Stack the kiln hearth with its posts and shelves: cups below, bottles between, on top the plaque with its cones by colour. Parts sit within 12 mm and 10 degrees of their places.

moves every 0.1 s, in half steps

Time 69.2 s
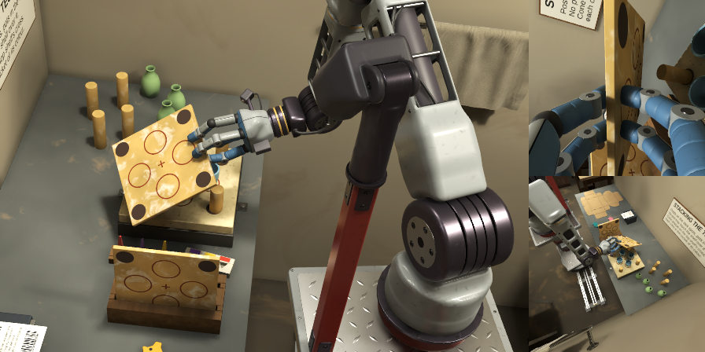C545 R498760533406527479519593533001t519492647i518509645m482508645r482491647e564650524

R531530537477522529500
R533532537477522529500
R533534537477522529500
R535536536477520529500t500529481i500464476m500464476r500540470
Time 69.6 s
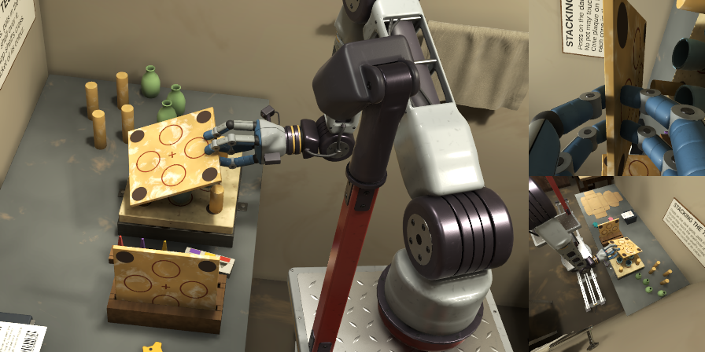C545 R504767541401507492505599515001t519492647i518509645m482508645r482491647e569666535

R535538536479520528500
R533542535478520526500
R525542526482518522500
R515538518489512516500
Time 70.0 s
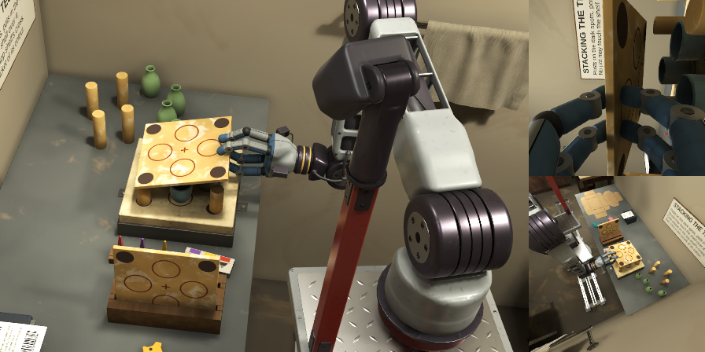C545 R510775548400491505491600502001t519492647i518509645m482508645r482491647e573684543

R508522509494506511500
hold
R500498500
hold
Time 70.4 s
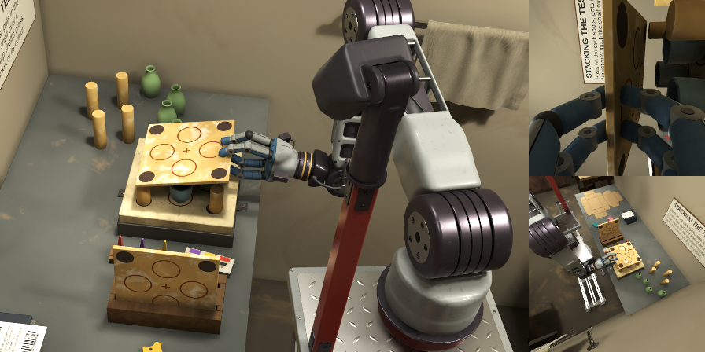C545 R511777549401489506489599500001t519491647i518509645m482508645r482491647e573689545

Ri500465477m500464477r500541469
R500498500501500504500
R496500501501502504500
R490506502501504506500
R488510502501504506500
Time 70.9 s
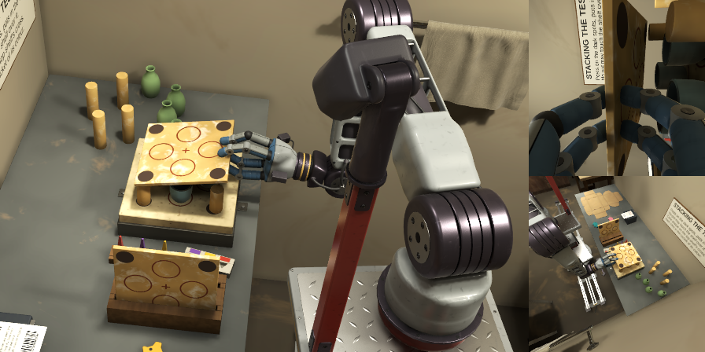C545 R510777549401488507488599501001t519492647i518509645m482508645r482491647e572691544

R494516501
R500520500
R504524499
R504522499
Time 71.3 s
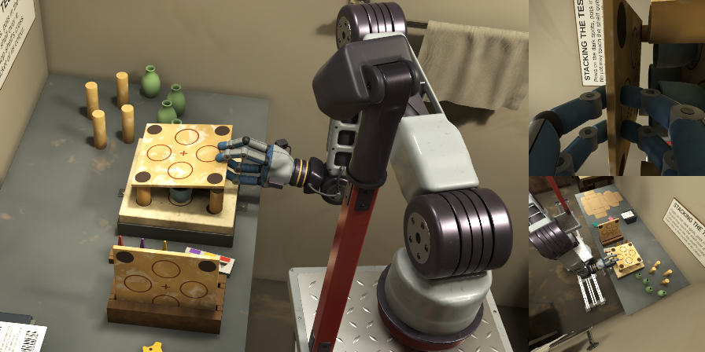C545 R510781549401486508487599501001t519492647i518509645m482508645r482491647e571695545

R502520500t500530480m500464478r500541468
R502520500
R502520500
R502516500498502498500t500516492i500481491m500480491r500523488
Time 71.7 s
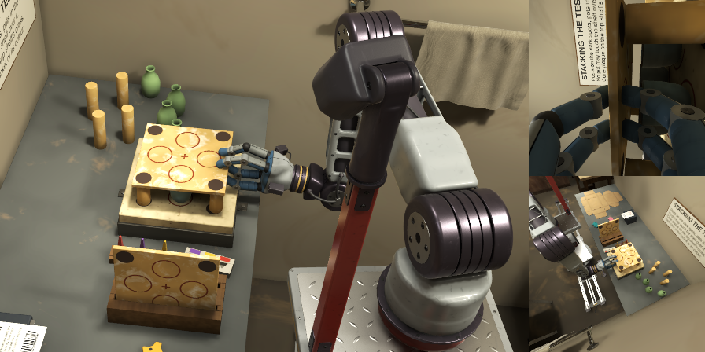C545 R510786549401486508486599502001t519492646i518509645m482509646r482492646e571700546

R500508500t500499500i500499500m500499500r500500501
R500504500498500498500i500501500m500500499r500499500
Rt500500499m500501500
Rr500501499
